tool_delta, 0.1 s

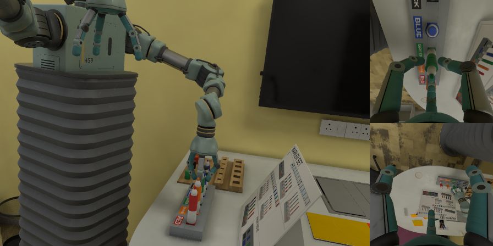R -192 17 794, 0 100 0, 52 0 85, 142, tips 0 -82 147, 71 41 147, -71 41 147. L 90 409 1022, 0 100 0, 94 0 34, 32, tips 0 24 146, 21 -12 147, -21 -12 146. Base. Camera 534, 2 21 98, 100 -9 0

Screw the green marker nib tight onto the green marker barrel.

R500500500500500500500 L501501500500500437499t500499500i500500500m500501500 B500500500
